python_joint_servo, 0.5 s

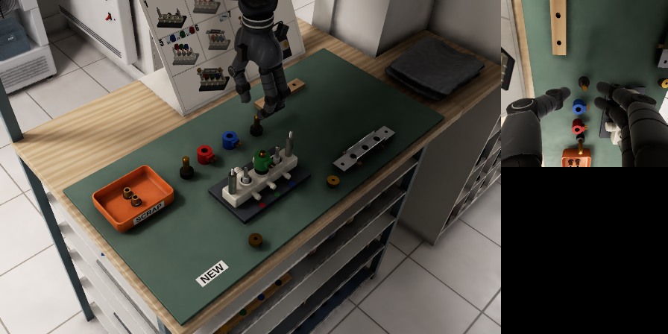R joints 114 24 -120 90 -72 25 -21, 836 -130 99, -6 1 -100, -99 9 6, 43, tips 0 -36 177, 15 29 178, -15 29 178. Torso joints 604. Base. Camera 297 534 785, 44 -54 -72, -75 -66 4
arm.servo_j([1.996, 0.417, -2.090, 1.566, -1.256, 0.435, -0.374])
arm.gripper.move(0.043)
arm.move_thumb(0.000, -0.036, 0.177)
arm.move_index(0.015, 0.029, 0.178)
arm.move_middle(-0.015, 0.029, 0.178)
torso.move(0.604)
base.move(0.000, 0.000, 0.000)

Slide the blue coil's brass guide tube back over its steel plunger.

arm.servo_j([1.949, 0.414, -2.109, 1.564, -1.213, 0.394, -0.363])
arm.gripper.move(0.035)
arm.move_thumb(0.000, -0.029, 0.176)
arm.move_index(0.015, 0.028, 0.178)
arm.move_middle(-0.015, 0.027, 0.178)
torso.move(0.605)
